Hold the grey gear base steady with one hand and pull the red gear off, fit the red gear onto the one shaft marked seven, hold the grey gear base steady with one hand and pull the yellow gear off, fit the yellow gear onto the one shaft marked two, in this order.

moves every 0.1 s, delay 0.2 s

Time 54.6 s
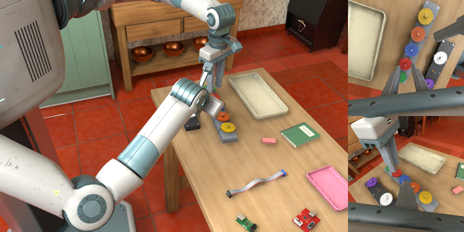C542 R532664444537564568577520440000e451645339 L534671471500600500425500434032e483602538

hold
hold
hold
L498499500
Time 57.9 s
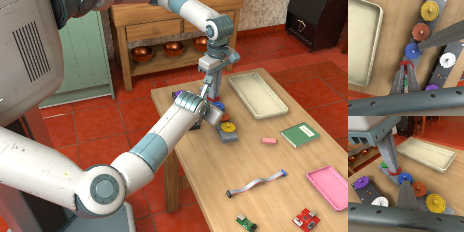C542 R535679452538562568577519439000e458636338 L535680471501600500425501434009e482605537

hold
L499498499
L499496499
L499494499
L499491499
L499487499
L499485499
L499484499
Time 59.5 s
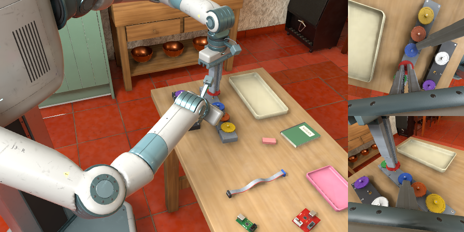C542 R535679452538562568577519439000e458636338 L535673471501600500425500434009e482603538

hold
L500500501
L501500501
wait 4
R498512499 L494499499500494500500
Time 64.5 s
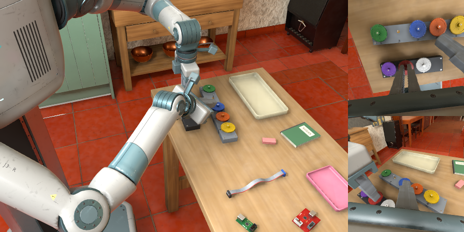C542 R531668447554552566566522428000e448647333 L509678463500600501525501403009e472615538

L499511500
R499499500
hold
hold
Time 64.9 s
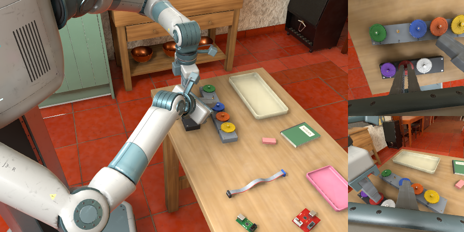C542 R531668447554552566566522428000e448647333 L509680463500600501525501403009e472616538

L498504500
L498500500
L498499500
L498498500500500500523
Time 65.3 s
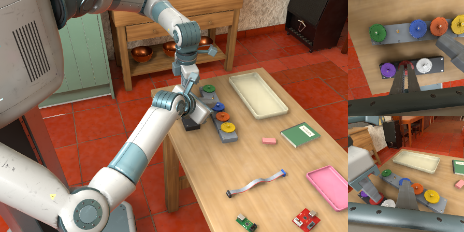C542 R531668448554552566566522428000e448647333 L509680463500600501525501403009e472616538

hold
hold
L499499499
R499499499 L499498499
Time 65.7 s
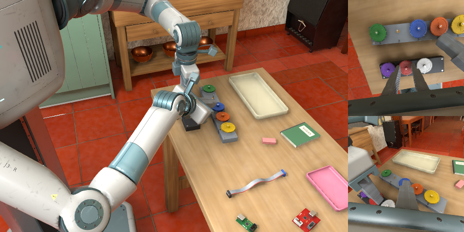C542 R531668448554552566566522428000e448647333 L509680463500600501525501403032e472616538

L500494500
L501488500
L508481503
L518476506
L533475510500501500500
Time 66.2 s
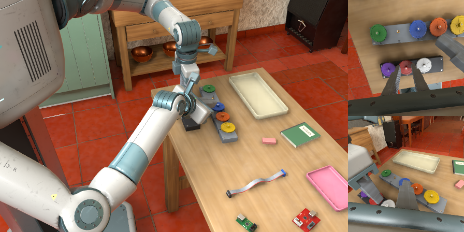C542 R531668448554552566566522428000e448647333 L509678463500600501525501403032e472615538

L546476512
L556479507499501500500e533469496
L559482500499502500500e541463492
R498499500 L550486493e543456490
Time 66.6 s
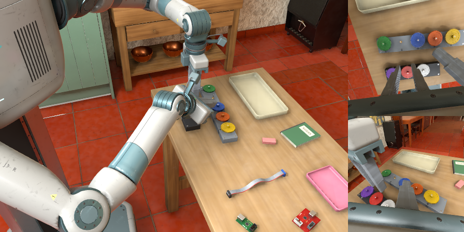C542 R531668447554552566566522428000e448647333 L520671466500600501524501403032e479608538

L538490489e537463489
L528493486e528479489
L523495485e522501485
L521497481e518524480
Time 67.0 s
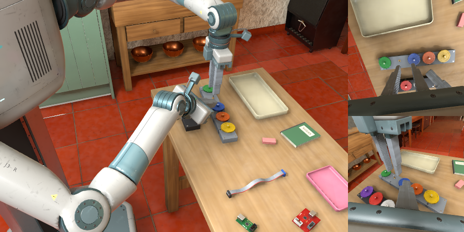C542 R532668447554552566566522428000e448647333 L535667464499600501522501402032e490597535

L519499471499501499500
L517501461
L512503449500502499500e529545456
L505506440e534532454
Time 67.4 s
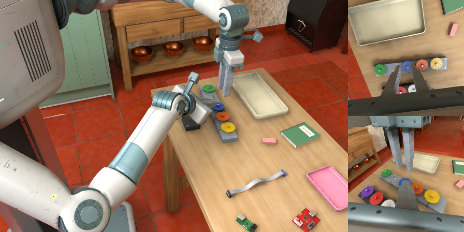C542 R531668448554552566566522428000e448647333 L543666457499600500522500402032e498606526

L498508441500502499500e531524456
L492511447e524519463
L491511460e516512474
L492510475499501500500e510505484
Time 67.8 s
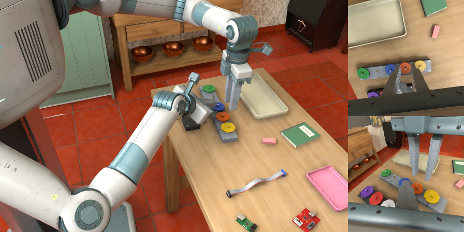C542 R531668447554552566566522428000e448647333 L545668441500600500521500402032e506614515

L495506487e506500493
hold
hold
L498499499
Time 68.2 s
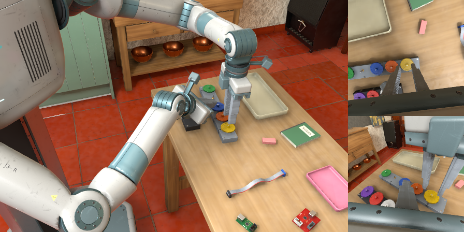C542 R531668448554552566566522428000e448647333 L543672431500600500519500402032e510617508

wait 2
R500502501 L499500500
R501507503501499499500 L499502500
R503513507502499499500 L499505500
R506518509502499498500 L499507499
